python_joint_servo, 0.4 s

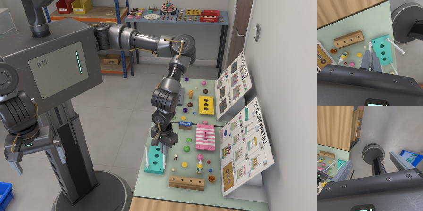R joints 139 36 -126 129 -62 27 -154, 415 -260 436, 0 0 -100, -47 -88 0, 110. L joints 91 24 -116 102 -64 -4 80, 495 188 171, 0 0 -100, -100 -5 0, 7. Torso joints 860. Base. Camera 990 -369 1019, -54 57 -62, 74 67 -2
right.servo_j([2.422, 0.625, -2.201, 2.257, -1.090, 0.469, -2.691])
right.gripper.move(0.110)
left.servo_j([1.591, 0.418, -2.028, 1.776, -1.124, -0.074, 1.392])
left.gripper.move(0.007)
torso.move(0.860)
base.move(0.000, 0.000, 0.000)

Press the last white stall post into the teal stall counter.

right.servo_j([2.428, 0.622, -2.204, 2.257, -1.087, 0.473, -2.690])
left.servo_j([1.580, 0.423, -2.071, 1.844, -1.085, -0.120, 1.442])
left.gripper.move(0.000)
torso.move(0.858)
